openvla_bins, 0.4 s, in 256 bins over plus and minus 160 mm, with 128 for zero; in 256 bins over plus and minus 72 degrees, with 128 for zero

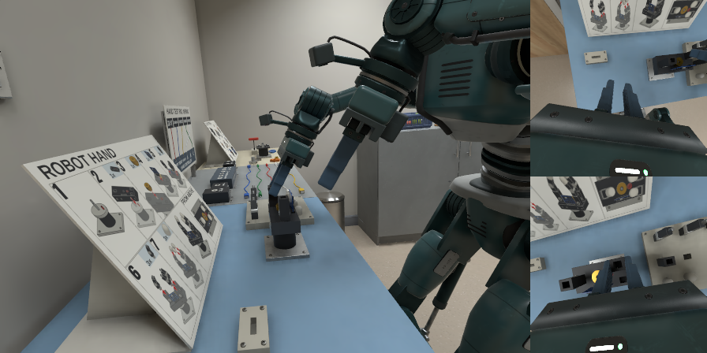R 20 28 660, -42 89 18, -4 -22 98, 23. L 89 0 397, -41 84 35, 30 -24 92, 18. Base. Camera 301, -8 -97 -22

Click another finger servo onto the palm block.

126 118 125 128 128 128 3 128 128 128 128 128 128 42 128 128 128
